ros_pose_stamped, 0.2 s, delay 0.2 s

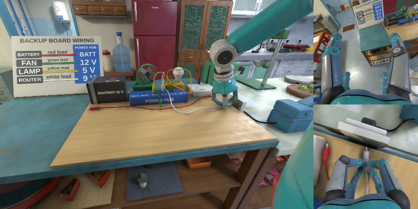R 290 -592 24, -12 -37 -92, -47 84 -28, 8, tips 0 -11 116, 0 0 112, 0 10 118, -9 0 118. L 341 368 429, 72 -48 -50, -29 -86 42, 126, tips 0 73 123, 73 0 123, 0 -73 123, -73 0 123. Base. Head -44 28. Camera 142 -63 272, 64 -61 -47, -69 -72 0
right_pose: {position: {x: 0.2897, y: -0.5924, z: 0.0241}, orientation: {x: 0.229, y: -0.953, z: 0.171, w: 0.102}}
right_gripper: {position: 0.0077}
right_thumb: {thumb_x: 0.0000, thumb_y: -0.0113, thumb_z: 0.1162}
right_index: {index_x: 0.0004, index_y: 0.0000, index_z: 0.1123}
right_middle: {middle_x: 0.0000, middle_y: 0.0099, middle_z: 0.1182}
right_ring: {ring_x: -0.0092, ring_y: 0.0000, ring_z: 0.1181}
left_pose: {position: {x: 0.3407, y: 0.3678, z: 0.4294}, orientation: {x: 0.865, y: -0.037, z: 0.426, w: 0.262}}
left_gripper: {position: 0.1261}
left_thumb: {thumb_x: 0.0000, thumb_y: 0.0727, thumb_z: 0.1231}
left_index: {index_x: 0.0728, index_y: 0.0000, index_z: 0.1231}
left_middle: {middle_x: 0.0000, middle_y: -0.0728, middle_z: 0.1231}
left_ring: {ring_x: -0.0728, ring_y: 0.0000, ring_z: 0.1231}
base: {forward: 0.0000, left: 0.0000, turn_left: 0.000}
head: {pan: -0.767, tilt: 0.489}

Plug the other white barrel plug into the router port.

right_pose: {position: {x: 0.2905, y: -0.5915, z: 0.0283}, orientation: {x: 0.229, y: -0.953, z: 0.171, w: 0.102}}
right_gripper: {position: 0.0384}
right_thumb: {thumb_x: 0.0000, thumb_y: -0.0242, thumb_z: 0.1232}
right_index: {index_x: 0.0238, index_y: 0.0000, index_z: 0.1235}
right_middle: {middle_x: 0.0000, middle_y: 0.0280, middle_z: 0.1246}
right_ring: {ring_x: -0.0284, ring_y: 0.0000, ring_z: 0.1246}
left_pose: {position: {x: 0.3406, y: 0.3677, z: 0.4294}, orientation: {x: 0.865, y: -0.037, z: 0.426, w: 0.262}}
head: {pan: -0.764, tilt: 0.488}
